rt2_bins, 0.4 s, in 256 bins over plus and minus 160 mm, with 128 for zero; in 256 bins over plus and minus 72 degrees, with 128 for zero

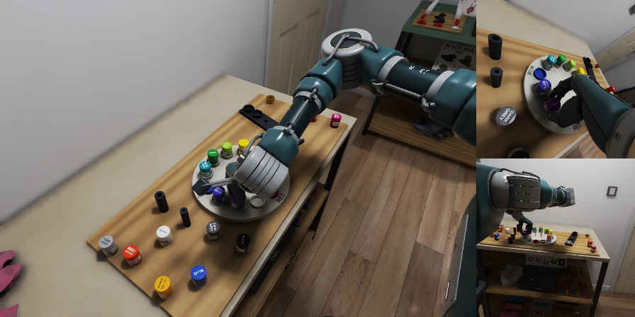R 480 -46 63, 0 0 -100, 77 -64 0, 26, tips 15 25 124, 24 66 126, 7 67 125, -10 43 56, -22 42 51. Base. Camera 233 289 609, 42 -57 -71, -82 -58 -1

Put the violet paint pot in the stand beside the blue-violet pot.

0 129 128 140 128 128 128 149 128 120 128 128 137 128 128 136 128 128 128 131 127 129 130 128 128 128
